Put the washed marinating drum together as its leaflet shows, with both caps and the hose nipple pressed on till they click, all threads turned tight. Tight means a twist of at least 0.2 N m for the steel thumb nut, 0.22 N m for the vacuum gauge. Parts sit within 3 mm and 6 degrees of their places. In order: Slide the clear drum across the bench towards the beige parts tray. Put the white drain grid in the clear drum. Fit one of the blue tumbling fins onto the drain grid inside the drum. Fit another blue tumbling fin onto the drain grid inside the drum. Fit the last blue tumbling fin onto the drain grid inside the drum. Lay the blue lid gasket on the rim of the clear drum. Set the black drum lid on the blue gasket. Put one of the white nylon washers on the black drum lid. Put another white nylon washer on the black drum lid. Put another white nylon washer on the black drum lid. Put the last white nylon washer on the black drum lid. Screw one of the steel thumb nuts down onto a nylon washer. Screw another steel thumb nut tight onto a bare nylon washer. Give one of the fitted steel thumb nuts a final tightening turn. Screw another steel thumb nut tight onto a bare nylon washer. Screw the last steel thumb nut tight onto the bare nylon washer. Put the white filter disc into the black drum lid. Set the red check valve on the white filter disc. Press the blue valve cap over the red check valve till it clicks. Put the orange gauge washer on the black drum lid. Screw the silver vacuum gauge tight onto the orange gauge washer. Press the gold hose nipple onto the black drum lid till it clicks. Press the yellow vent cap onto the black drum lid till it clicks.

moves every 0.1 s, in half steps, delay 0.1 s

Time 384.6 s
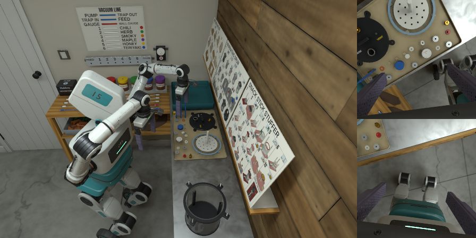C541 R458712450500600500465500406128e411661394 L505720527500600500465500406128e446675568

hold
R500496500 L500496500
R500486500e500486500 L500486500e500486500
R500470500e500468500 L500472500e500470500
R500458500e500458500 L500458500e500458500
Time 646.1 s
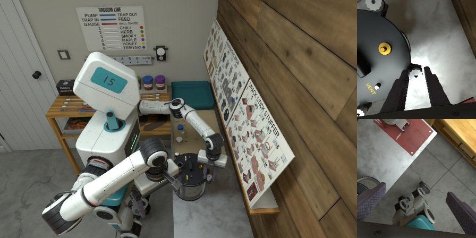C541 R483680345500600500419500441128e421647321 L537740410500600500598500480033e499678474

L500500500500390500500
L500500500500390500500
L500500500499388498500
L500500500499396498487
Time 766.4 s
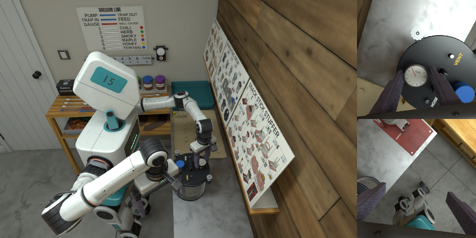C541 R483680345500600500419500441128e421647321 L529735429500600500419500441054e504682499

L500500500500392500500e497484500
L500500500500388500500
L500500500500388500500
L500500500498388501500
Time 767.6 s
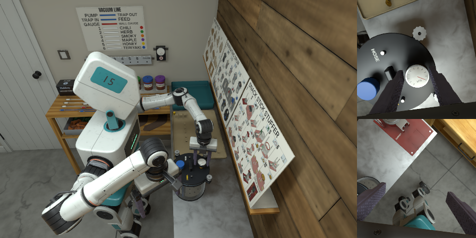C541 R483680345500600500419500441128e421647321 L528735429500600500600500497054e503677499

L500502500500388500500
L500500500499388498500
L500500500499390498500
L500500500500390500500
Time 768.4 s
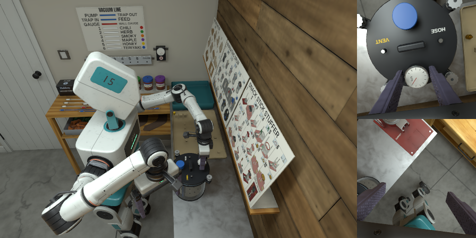C541 R483680345500600500419500441128e421647321 L528735429500600500489500599054e501671499

L499498498500388500500
L500498500500396500490
L500500500500436500500
L500500500500478500500
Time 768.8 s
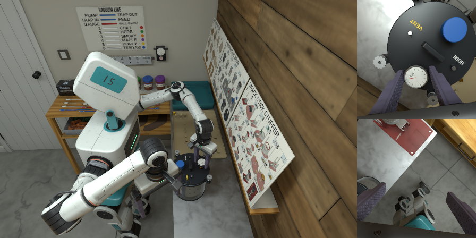C541 R483680345500600500419500441128e421647321 L528735429500600500419500558054e500667498

hold
hold
L498500501500502500496
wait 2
L498500501500548500500
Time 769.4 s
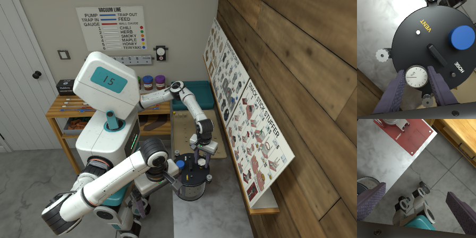C541 R484680345500600500419500441128e421647321 L529735429500600500413500550047e500667498

L498500501500596500500
L498500501500612500500
L498500501500612500500
L498500501500612500500
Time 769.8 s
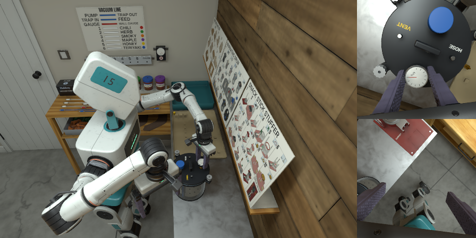C541 R483680345500600500419500441128e421647321 L529735429500600500454500589047e501669499

L498500501500612500500
L500500500500612500500
L500500500500612500500
L499500498500612500500
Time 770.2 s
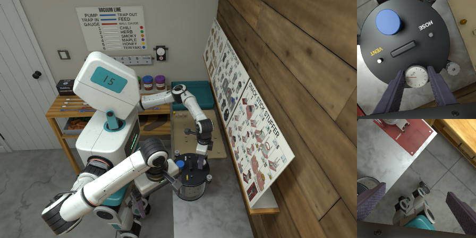C541 R484680345500600500419500441128e421647321 L529735429500600500537500593047e502673499

L499500498500612500500e502506499
L499500498500612500500
L499500498500612500500
L498500497500612500500
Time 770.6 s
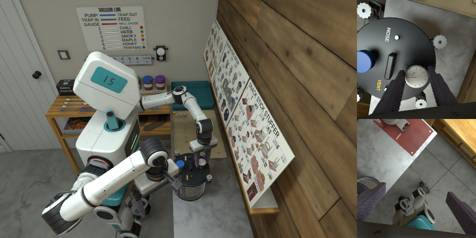C541 R484680345500600500419500441128e421647321 L529735429500600500595500532047e503675499

L498500497500612500500
L496500498500612500500
L496500498500612500500
L496500498500612500500
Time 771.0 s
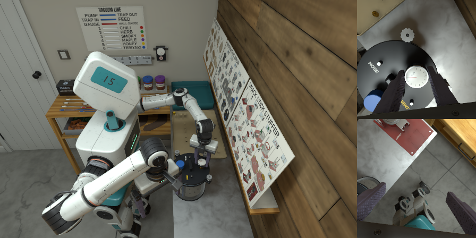C541 R484680345500600500419500441128e421647321 L529735429500600500587500450047e503678499

L496500498500612500500
L496500498500614500500
L494500499500614500500
L494500499500612500500
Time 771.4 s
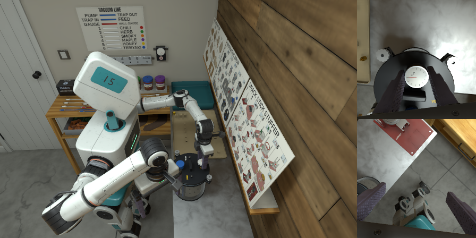C541 R484680345500600500419500441128e421647321 L529735429500600500518500402047e504680499

L494500499500612500500
L494500499501612502500
L496500501501604502510
L496500501501566502507
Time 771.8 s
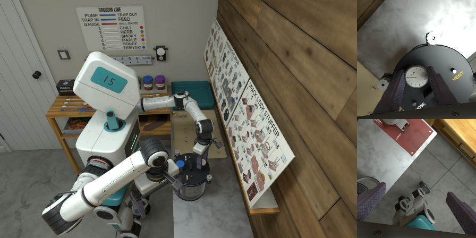C541 R484680345500600500419500441128e421647321 L529735429500600500438500422047e504682499

hold
hold
hold
L498502501500500500500
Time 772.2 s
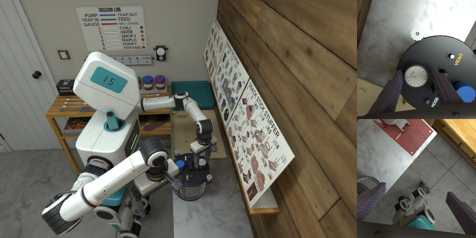C541 R483680345500600500419500441128e421647321 L529735429500600500418500443057e504683498

L500502500500492500500
L500500500500452500500e498490501
L500500500500410500500
L500500500500392500500
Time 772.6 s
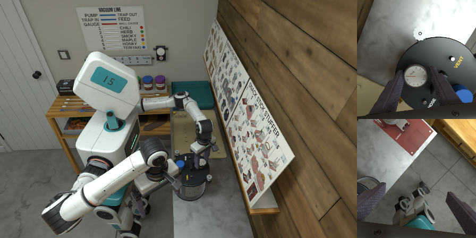C541 R483680345500600500419500441128e421647321 L528736429500600500428500431054e504682499

L500500500500388500500
L500498500500388500500
L500500500500388500500
L500500500498388501500
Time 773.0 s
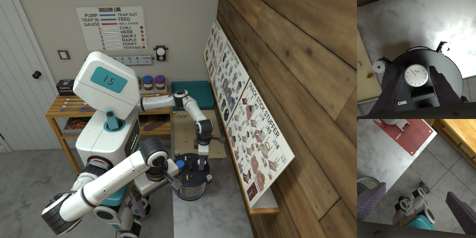C541 R483680345500600500419500441128e421647321 L528736429500600500504500400054e504680499

L500500500498388501500
L501500502500388500500
L500500500500388500500e496482501
L499500498500388500500
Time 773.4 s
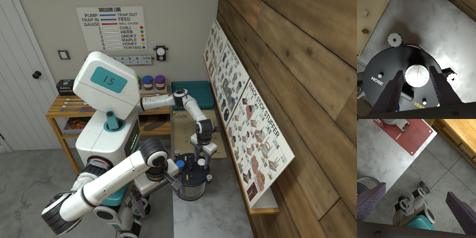C541 R483680345500600500419500441128e421647321 L528736429500600500578500438054e503679499

L500500500500388500500
L500500500500388500500
L501500502500388500500
L500500500500388500500
